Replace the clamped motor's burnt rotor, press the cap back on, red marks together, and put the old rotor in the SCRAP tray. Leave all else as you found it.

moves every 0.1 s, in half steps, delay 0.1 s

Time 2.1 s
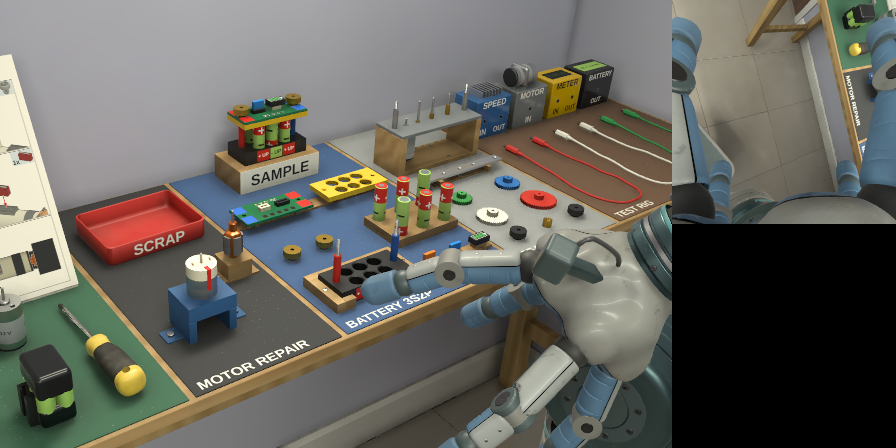C529 R525601373433573513525505597160t500407658i593500658m500593658r407500658e615594354

hold
B504500495
B513500481
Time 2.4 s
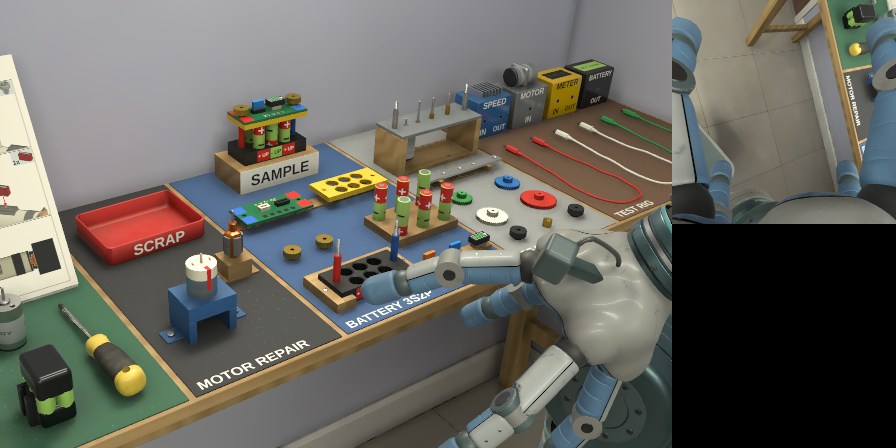C529 R525601373433573513525505597160t500407658i593500658m500593658r407500658e615594354

B525499463
B534498447
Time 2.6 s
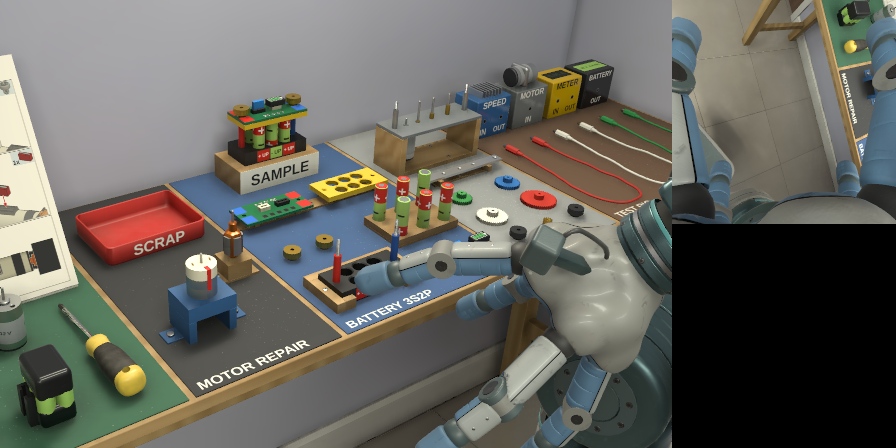C529 R523601377434573516528505596160t500407658i593500658m500593658r407500658e613594354

B540498440
R502500502 B542498439
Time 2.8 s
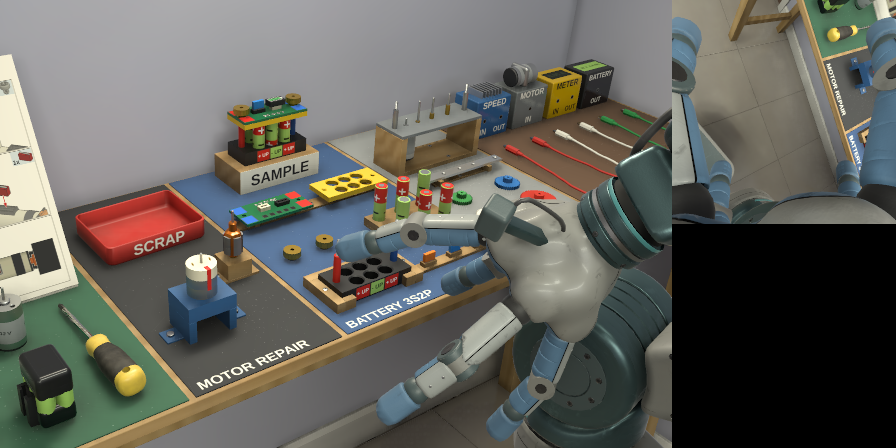C529 R519601388436573522537505593160t500407658i593500658m500593658r407500658e607594357

B540498443
B533498452
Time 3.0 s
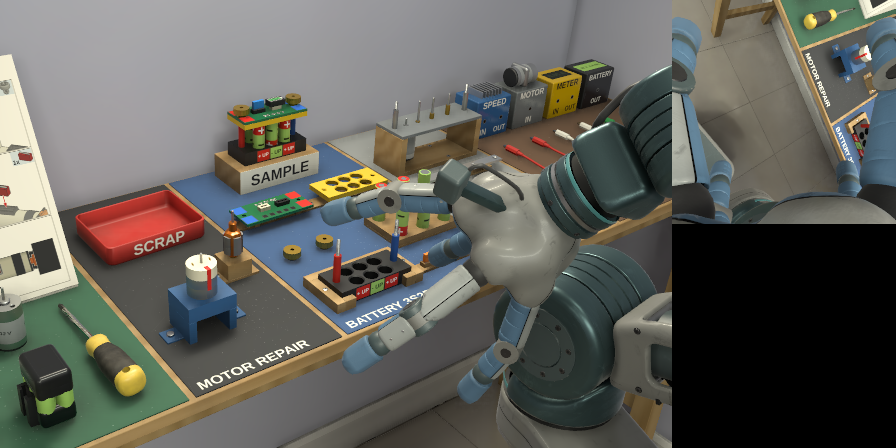C529 R516601401438573527546505589160t500407658i593500658m500593658r407500658e600594361

B522499468
B510500487
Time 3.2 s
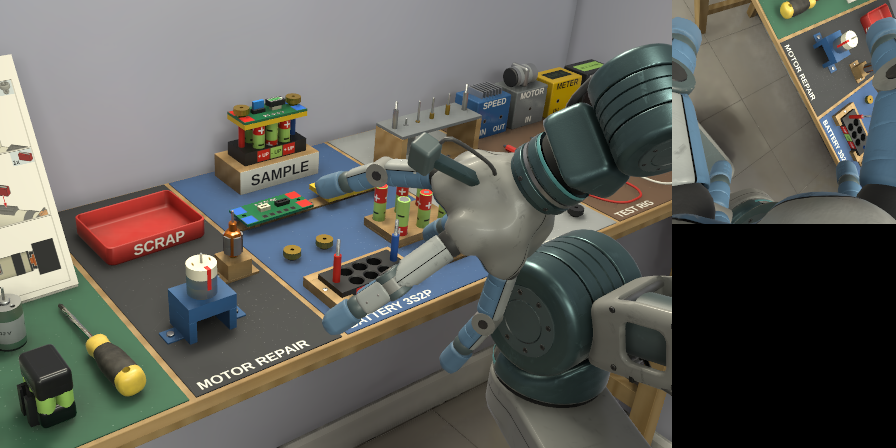C529 R514601410440574532552505585160t500407658i593500658m500593658r407500658e595594365

R501498496
hold
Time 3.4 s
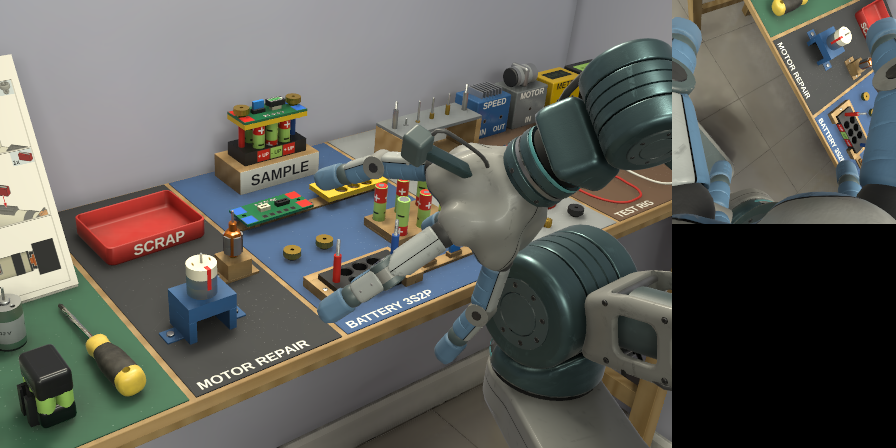C529 R514601412440573532553506585160t500407658i593500658m500593658r407500658e593594366

hold
hold
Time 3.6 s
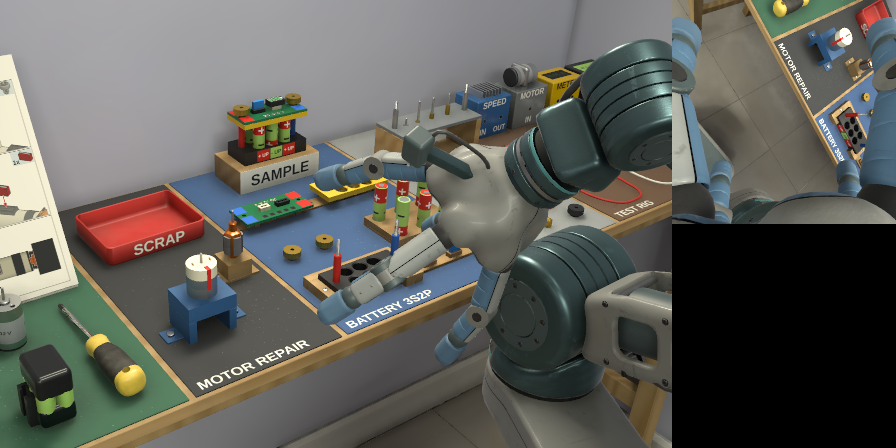C529 R514601411440573532553505585160t500407658i593500658m500593658r407500658e593594366

hold
R483500518500498498500t500509500i491500500m500491500r509500500
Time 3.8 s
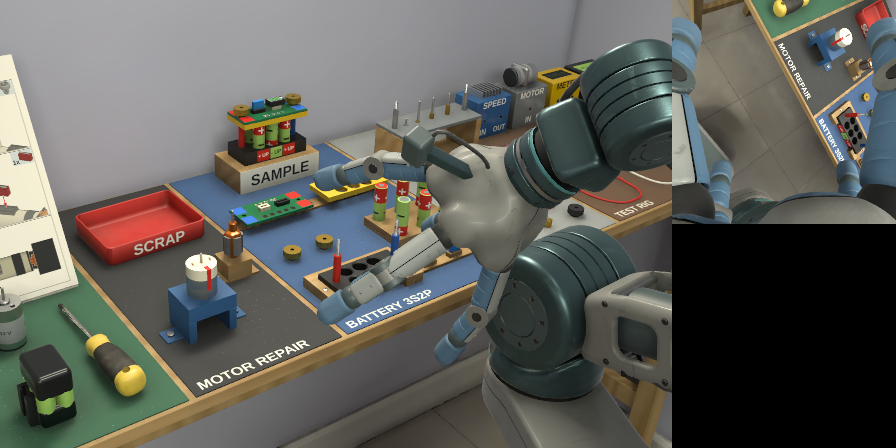C529 R514601411440573532553505585160t500407658i593500658m500593658r407500658e593594366

R466502537501494494500t500512500i488500500m500488500r512500500
R457504546501494492500t500511500i489500500m500489500r511500500
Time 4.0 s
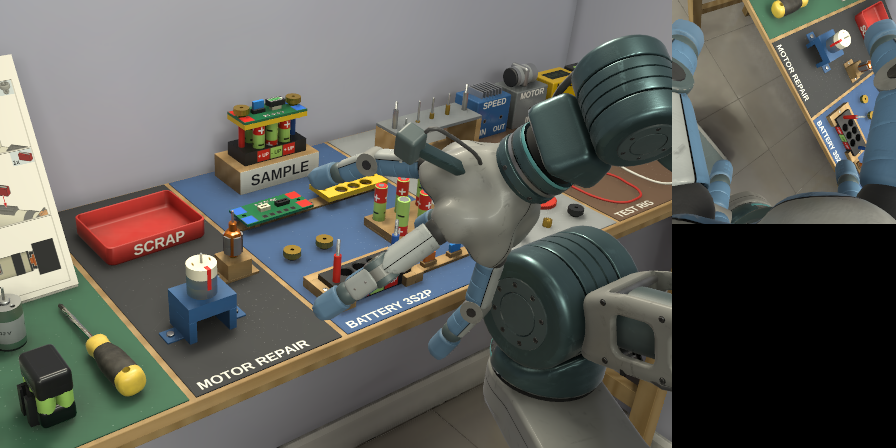C529 R511601414441574532552505585158t500412658i589500658m500589658r411500658e592593365

R456504550501494492500t500511499i490500499m500490499r510500499
R454506550503492494500t500511500i489500500m500489500r511500500
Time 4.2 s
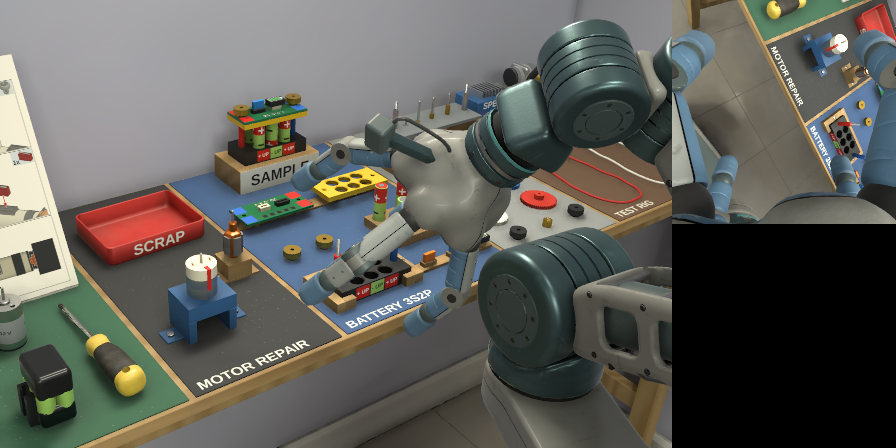C529 R507602419443576531550503587144t500419658i582500658m500582658r418500658e585588363

R454508550503492494500t500511500i489500500m500489500r511500500
R456510550501494494500t500512500i489500500m500489500r511500500
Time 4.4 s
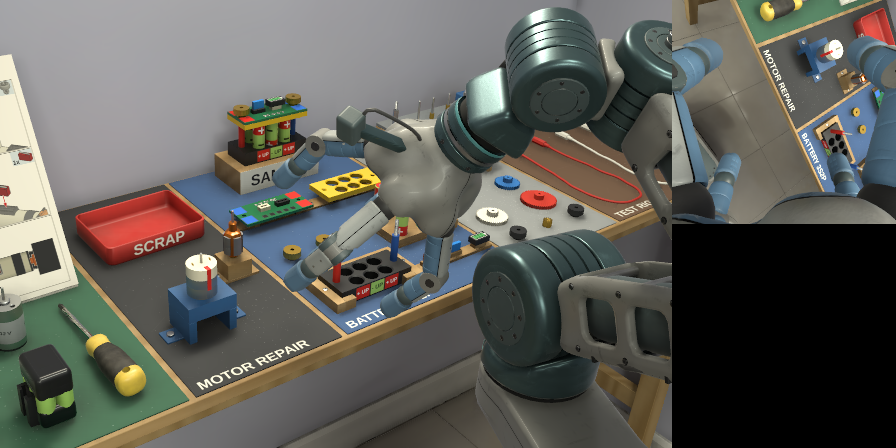C529 R501603425444578529546500589127t500428658i574500658m500574658r426500658e574581362

R456512552501492492500t500511500i489500500m500489500r511500500
R456516552503492492500t500511500i489500500m500489500r511500500
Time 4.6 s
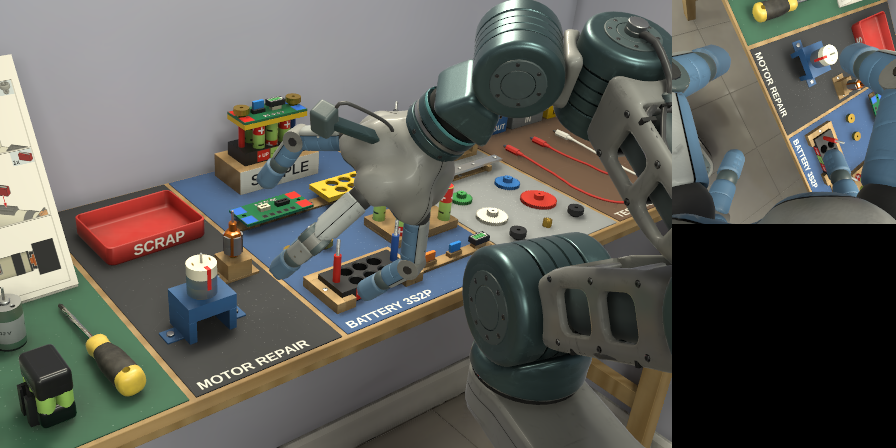C529 R497603429445579528545500589117t500433658i569500658m500569658r431500658e570578362

R456518550503494494500t500512500i489500500m500489500r511500500
R456518548503494494500t500512500i489500500m500489500r511500500
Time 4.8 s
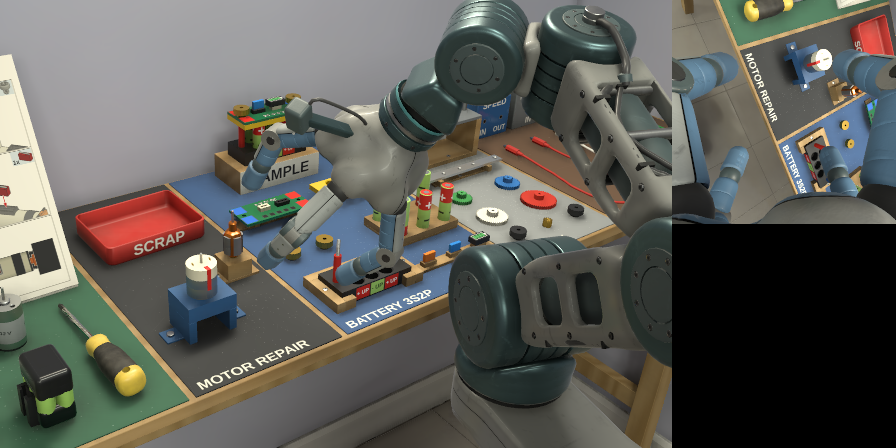C529 R492605435447580527542498591104t500440658i563500658m500563658r437500658e561572363

R456520550503492494500t500512500i489500500m500489500r511500500
R458522548503492492500t500512500i488500500m500488500r512500500
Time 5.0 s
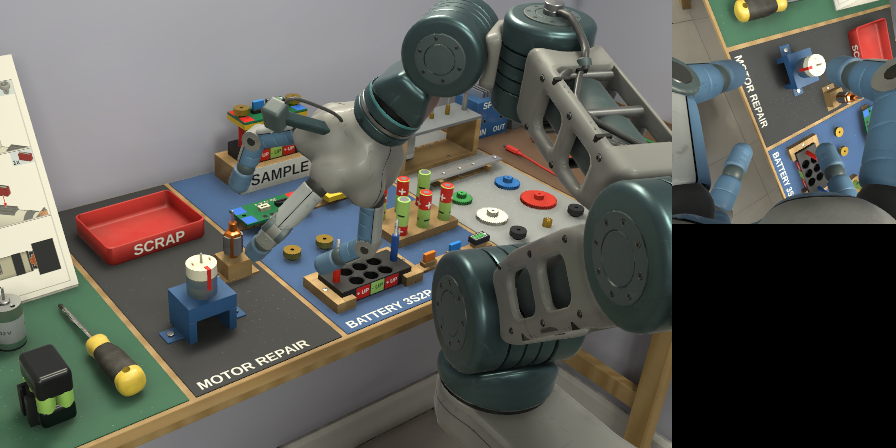C529 R488607440448581526539496592090t500448658i557500658m500557658r443500658e554567364

R460524549503494492500t500512500i488500500m500488500r512500500
R460526549503494492500t500513500i487500500m500487500r513500500
